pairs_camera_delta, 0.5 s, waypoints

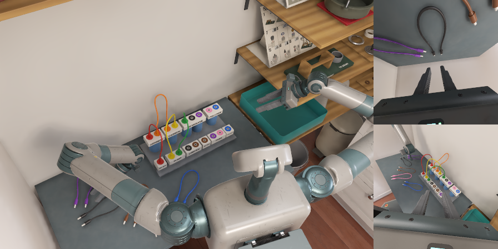R 315 -82 1521, -71 30 63, 22 -76 61, 40. L -403 316 1570, -68 72 14, 58 65 -49, 31. Base. Camera 1559, 3 -62 -78

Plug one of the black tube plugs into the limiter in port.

R: position x=-1 y=-1 z=+1 rotation rx=+0.0 ry=+0.0 rz=-0.1 | L: position x=-18 y=+32 z=+24 rotation rx=-3.0 ry=-1.6 rz=+5.9 | base forward=+0 left=+0 turn_left=+0.0
